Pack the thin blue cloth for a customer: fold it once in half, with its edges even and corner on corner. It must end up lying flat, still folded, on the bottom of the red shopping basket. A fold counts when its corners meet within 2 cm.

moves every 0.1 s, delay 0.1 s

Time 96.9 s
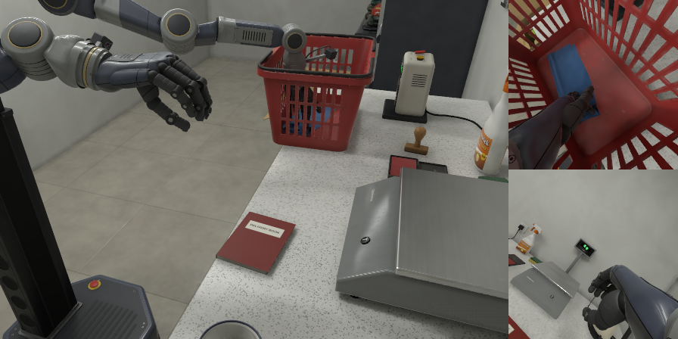C531 R476558389561579490578438486027t515526625i521568625m504568625r487569622l473571609e361557356 L536620518493582444470445422004t556397575i521409625m504346601r484369610l467394601e452557517

L500488489503496498500
L500493487504497498500
L498498487504497499500
L498499492502498499500
hold
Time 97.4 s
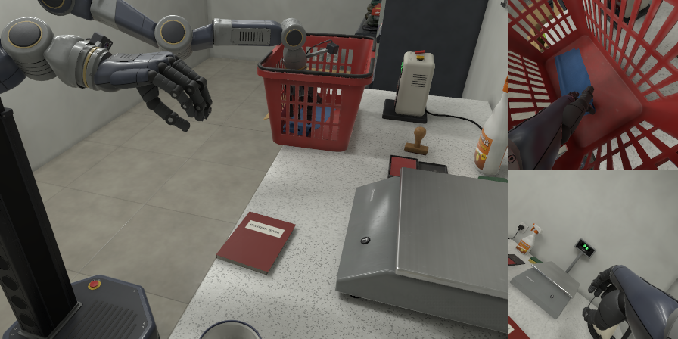C531 R476558388561579490578438486027t515526625i521568625m504568625r487569622l473571609e361557356 L537616512500586449474451417004t556397575i521409625m504346601r484369610l467394601e450560510

hold
hold
hold
L497502499501503501500
L495504498501507502500
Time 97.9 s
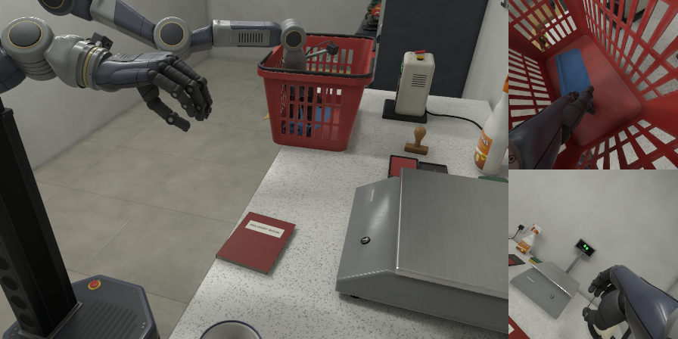C531 R476558389561579490578438486027t515526625i521568625m504568625r487569622l473571609e361557356 L537616512500586449473451417004t556397575i521409625m504346601r484369610l467394601e450559510

L493506498501510503500
L492508497502512503500
L493507497501510502500
L494506498501507502500
L496505499501504501500
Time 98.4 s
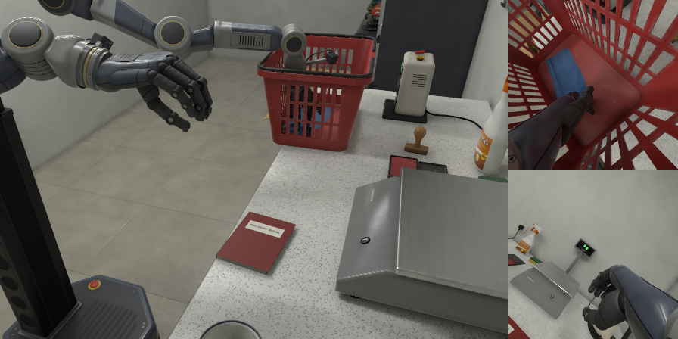C531 R476558389561579490578438486027t515526625i521568625m504568625r487569622l473571609e361557356 L534620510488587453462452421004t556397575i521409625m504346601r484369610l467394601e450559511

L498504500
L498505501
L498505501
L498504501
L498504501
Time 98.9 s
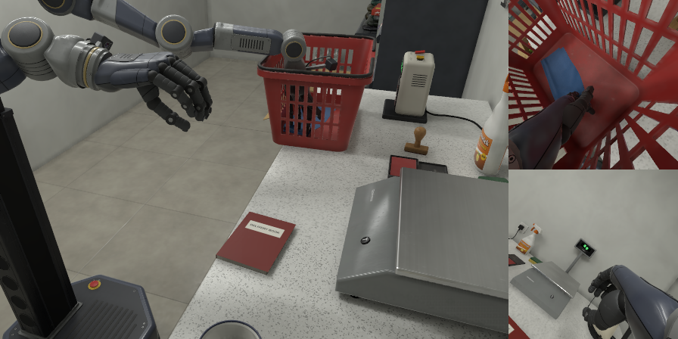C531 R476558389561579490578438486027t515526625i521568625m504568625r487569622l473571609e361557356 L534624510485587454459452422004t556397575i521409625m504346601r484369610l467394601e450559512

Lm500500501
hold
hold
L497502501
Lr501502502
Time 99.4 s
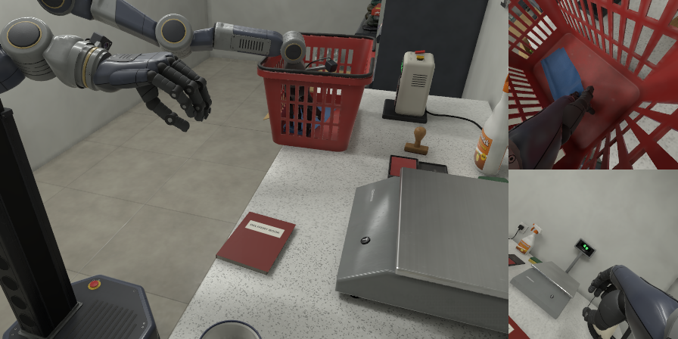C531 R476558388561579490578438486027t515526625i521568625m504568625r487569622l473571609e361557356 L534624510486588455459453422004t556397575i521409625m504345601r484369610l467394601e451559512

Lr502514508
Lr502515508
Lr502515508
Lr501514506
Lr501511504
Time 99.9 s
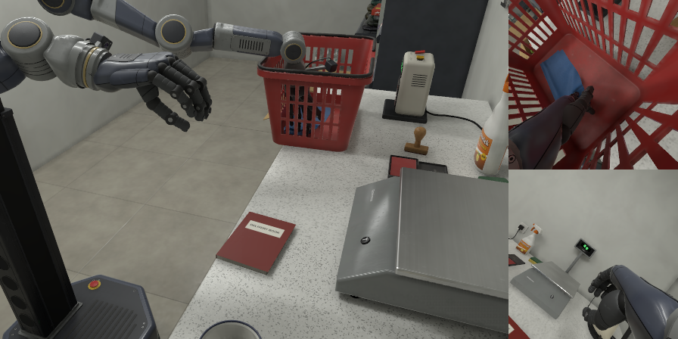C531 R476558389561579490578438486027t515526625i521568625m504568625r487569622l473571609e361557356 L534624511486588455459454421004t556397575i521409625m504346602r487383619l467394601e451559512

Lr500508502
Lr500505501
hold
Lr500502500
Lr500501500
hold
Lm500501501
hold
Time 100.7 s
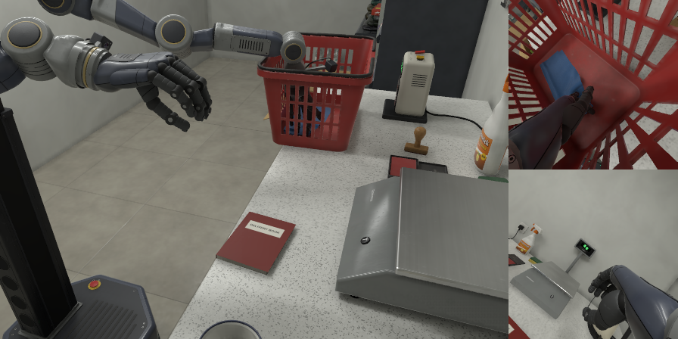C531 R476558388561579490578438486027t515526625i521568625m504568625r487569622l473571609e361557356 L534624510486588455459454421004t556397575i521409625m504345601r488394621l467394601e451559512

L497498501498500501500
L496492501497500501500
L497487502497500501500
L497485501
L497484503497500501500
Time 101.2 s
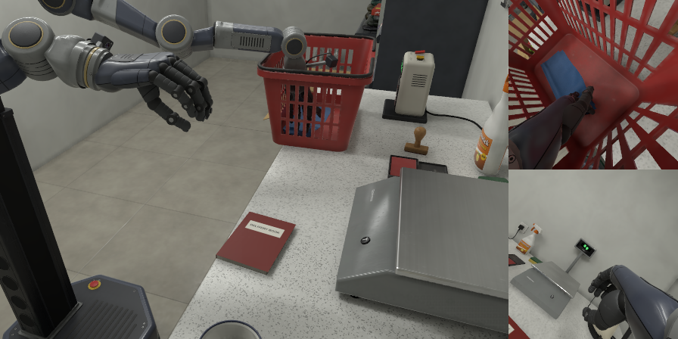C531 R477558389561579490578438487027t515526625i521568625m504568625r487569622l473571609e361557356 L533620511485587453460451423004t556397575i521409625m504346602r488394621l467394601e450559511

L497483505495500501500
L498480509494499502500
L498478511493499503500
L498477512492499503500
L498477512492499502500
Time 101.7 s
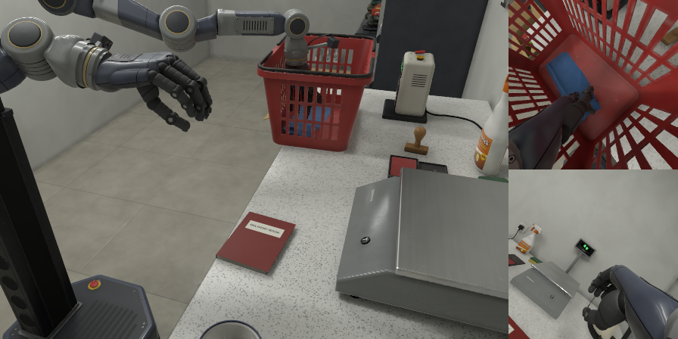C531 R476558389561579490578438486027t515526625i521568625m504568625r487569622l473571609e361557356 L533609515482580442463440429004t556397575i521409625m504346602r488394621l467394601e453552517

L498479511493500502500
L498482509494500502500
L497489506496500502500
hold
L497498500
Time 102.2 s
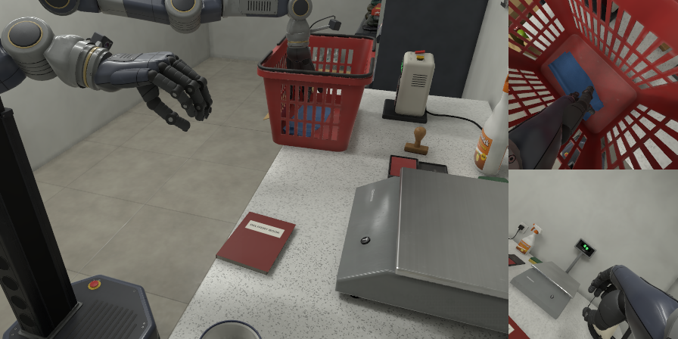C531 R476558389561579490578438487027t515526625i521568625m504568625r487569622l473571609e361557356 L533601519479573435466433434004t556397575i521409625m504346602r488394621l467394601e455544525

hold
hold
hold
L496500500
L495500500
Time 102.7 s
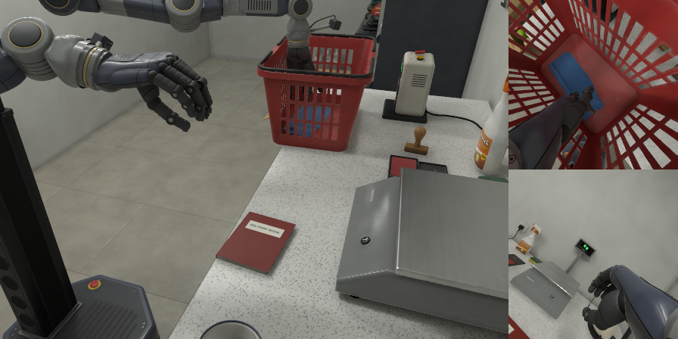C531 R476558389561579490578438486027t515526625i521568625m504568625r487569622l473571609e361557356 L533601519480574435466433434004t556397575i521409625m504346602r488394621l467394601e455544525

hold
hold
hold
hold
L497488501504500498500i502471491r496466481l495486488
L497475502509501496500i505453477r495466481l493483484
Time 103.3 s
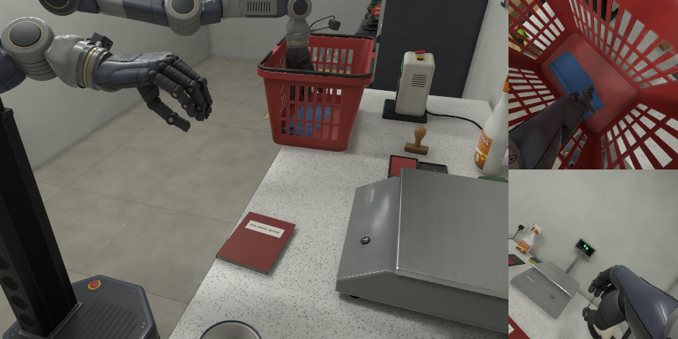C531 R476558389561579490578438487027t515526625i521568625m504568625r487569622l473571609e361557356 L533601519480574436465433434005t556397574i521407625m504346602r487392621l467394601e455547521

L496463501513502494500i505460477
L495455501515503493500i503479483r498490491e497500473
L495452499517503493500t500500501i501492492r499494494
L495454497519503492500i501495495
L494458494521504491500t500499500
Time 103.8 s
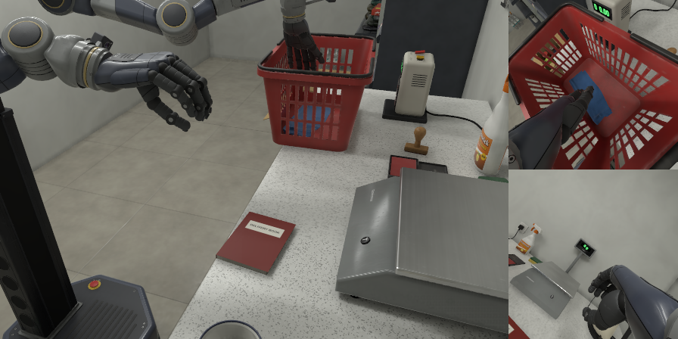C531 R476558389561579490578438486027t515526625i521568625m504568625r487569622l473571609e361557356 L532579520489591460455460420029t556397575i526359599m504346602r482356599l460380589e452549506

L493462491521504491500
L493467488520503491500
L492471484520503491500t499499500
L490476478521503490500t501500500
L489483471520502490500
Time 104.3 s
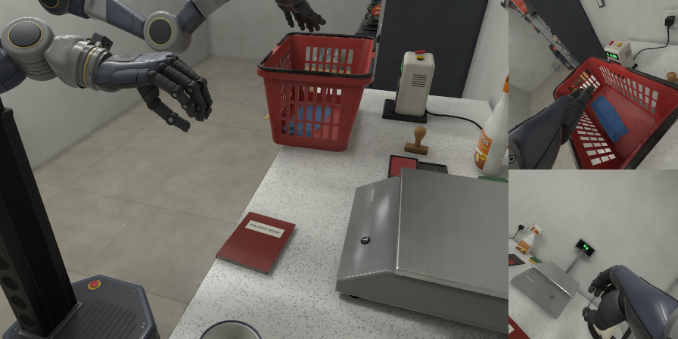C531 R476558389561579490578438486027t515526625i521568625m504568625r487569622l473571609e361557356 L529560514506600499446503416030t556396574i527356597m504346602r482355598l460380588e446556495

L486494459519501490500t499500500
L484503450519500490500t501500500
L484510445518500491500t499500500
L484515446517499491500
L487526457516498491500t499500500
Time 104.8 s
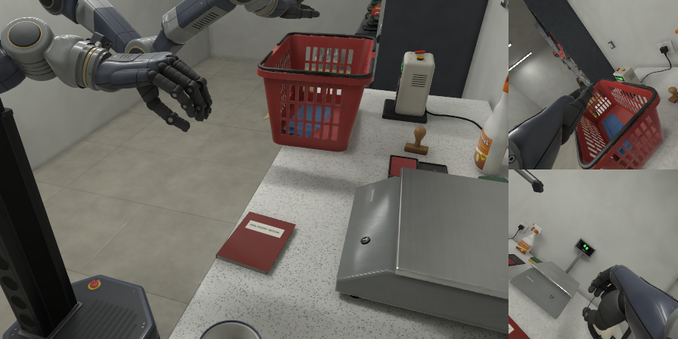C531 R476558388561579490578438486027t515526625i521568625m504568625r487569622l473571609e361557356 L523559493523592532449539423030t556396574i527356597m504346602r482355598l460380588e438565487

L492536472513498493500
L498543489509498495500
L502544502506497496500
L502544507505497497500
L502540507504498498500
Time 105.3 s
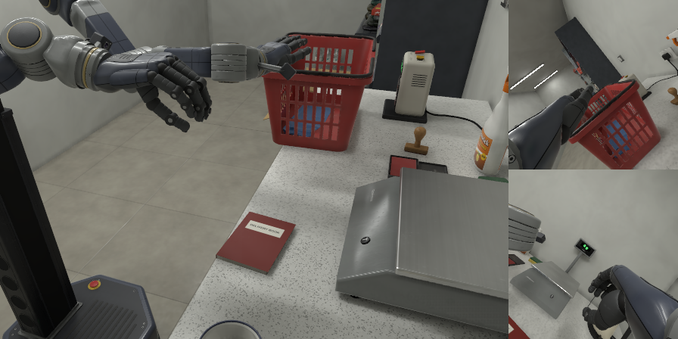C531 R476558388561579490578438486027t515526625i521568625m504568625r487569622l473571609e361557356 L520581480533577554460563434030t555396574i527356597m504346602r482355598l460379588e432571484

L501529506503498498500
L500516504
L499506502
hold
hold
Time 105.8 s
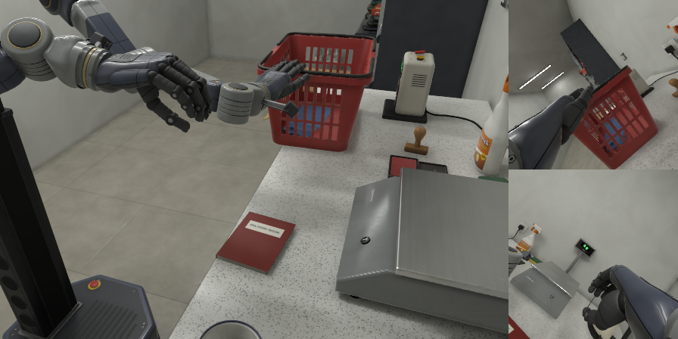C531 R476558388561579490578438486027t515526625i521568625m504568625r487569622l473571609e361557356 L521592482533574558464567435030t555396574i527356597m504346602r482355598l460379588e432570484

hold
hold
L500499503
L501499503
L500499503
hold
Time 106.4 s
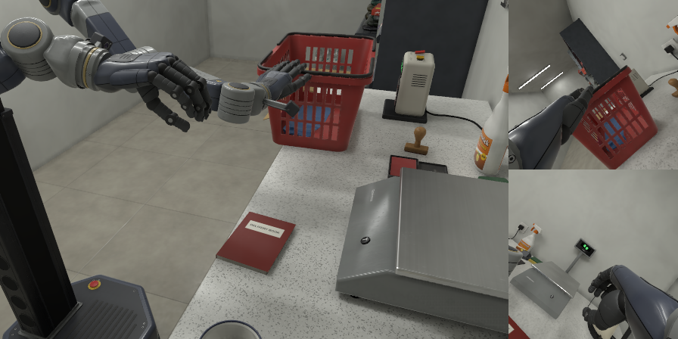C531 R476558388561579490578438486027t515526625i521568625m504568625r487569622l473571609e361557356 L522592482533575558463567435030t555396574i527356597m504346602r482355598l460379588e432570484

hold
L491501497
L484503492499499500500
L480505489
L479507489499498501500
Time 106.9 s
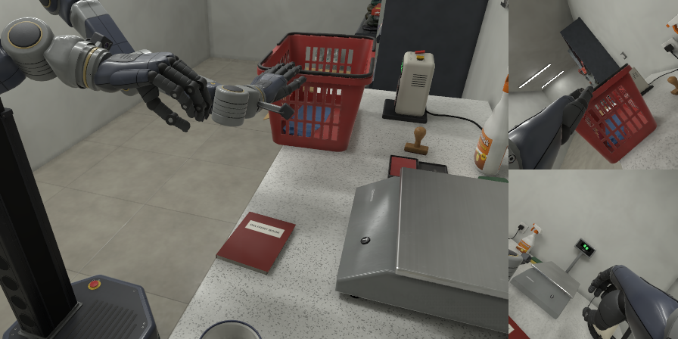C531 R476558388561579490578438486027t515526625i521568625m504568625r487569622l473571609e361557356 L518593479533575558464566434030t555396574i527356597m504346602r482355598l460379588e431572484

L485513496498498502500
L493517503497498502500
L500513510
L505505514
L508501516499500500500
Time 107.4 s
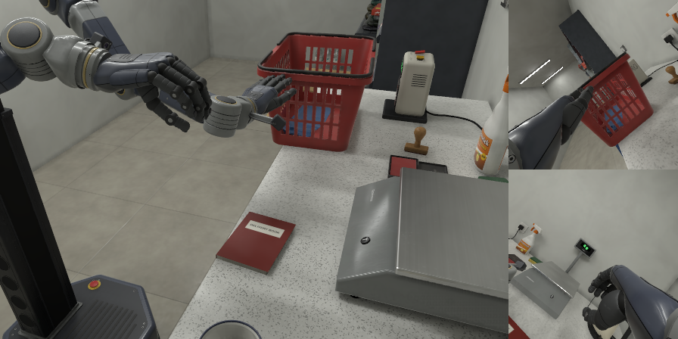C531 R476558388561579490578438486027t515526625i521568625m504568625r487569622l473571609e361557356 L514600480529577556464563431030t555396574i527356597m504346602r482355598l460379587e428575484

L510499518
L512499522m500499499
L514499525e505501508
L516499527m501499498e506501508
L516500526m501501500l500500499e508499509
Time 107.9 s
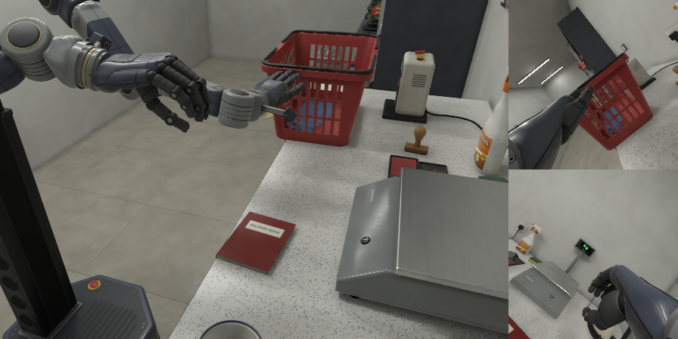C531 R476559388561579490578438486027t515526625i521568625m504568625r487569622l473571609e361557356 L521600491529577556464563431031t555396574i527356597m504345600r482355598l460378587e431576488

L515500526m501500499
L515500526m501502502
L515500526l500500499
L515500526l500497496
L514500524
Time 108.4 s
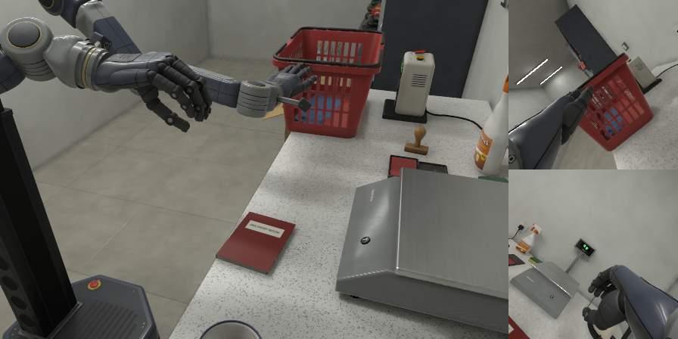C531 R476558388561579490578438486027t515526625i521568625m504568625r487569622l473571609e361557356 L530600504529577556465564432030t555396574i527356597m504345600r482355598l461381590e435575494

L512500521m501502503l499496495
L509501516m501502503
L505501510m500503503
L501500505m500504504
hold
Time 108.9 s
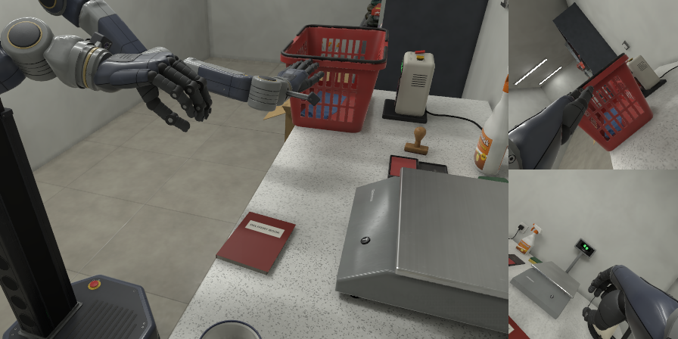C531 R476558388561579490578438486027t515526625i521568625m504568625r487569622l473571609e361557356 L535600510529577556465564432030t555396574i527356597m505345600r482355598l461380588e438574497

hold
Lm500504505
L498501501
L492500493499502501500
L484498484499504501500
L475492478499507500500m500500501
L468486476499510500500m500498498
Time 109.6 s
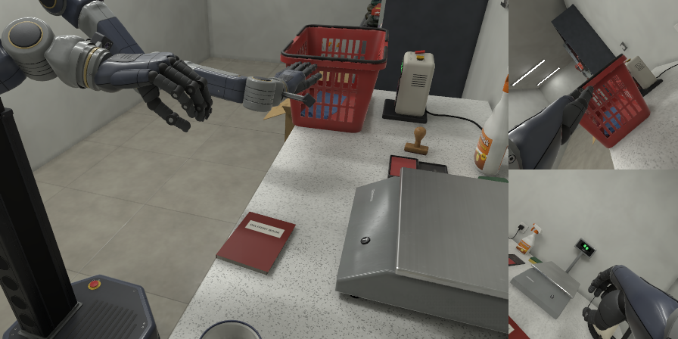C531 R477559389561579490578439486027t515526625i521568625m504568625r487569622l473571609e361557356 L530600505531578555461563433028t555396574i527356597m505349605r482355598l461379588e431582497

L465483479499513501500m500498498
L465481483499515501500m500498497
L466480486498516501500m500497496
L466479487498516501500
L468480487499515501500
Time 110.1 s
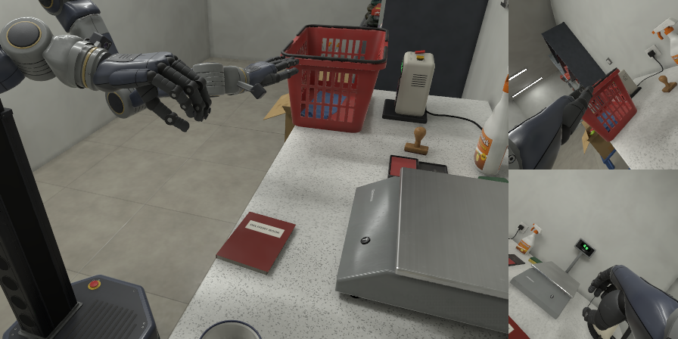C531 R476558388561579490578438486027t515526625i521568625m504568625r487569622l473571609e361557356 L512590494543580542443560445029t555396574i527356597m505348605r482355598l460379588e414597503

L470482488499514501500
L478486492499510501500
L487492495500506501500
L494496498500503500500
hold
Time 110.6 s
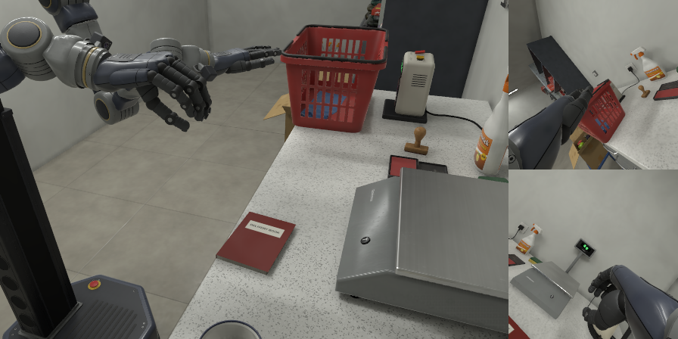C531 R476558388561579490578438486027t515526625i521568625m504568625r487569622l473571609e361557356 L500583489549581532432559456029t555396574i527356597m505348605r482355598l460379588e407600505

hold
hold
hold
hold
hold
